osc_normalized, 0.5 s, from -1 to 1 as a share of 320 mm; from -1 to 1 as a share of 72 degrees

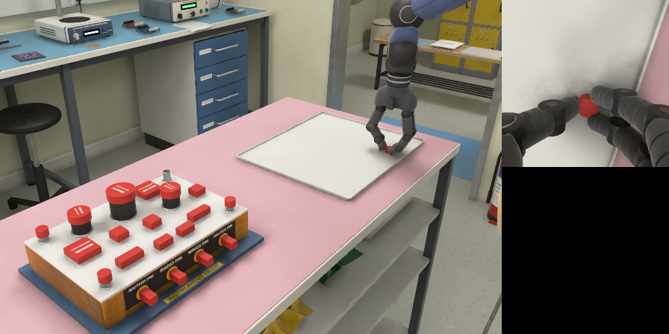R 571 -631 25, 0 0 -100, -99 -11 0, 9, tips 0 -18 176, 15 14 177, -15 13 177. Base. Camera 108 608 616, 54 -70 -46, -79 -61 0

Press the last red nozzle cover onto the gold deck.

[0.004, 0.008, 0.047, 0.000, 0.000, 0.000, 1.00, 0.000, 0.001, 0.004, 0.000, -0.003, 0.000, 0.000, 0.000, 0.000, 0.000, 0.000, 0.000]
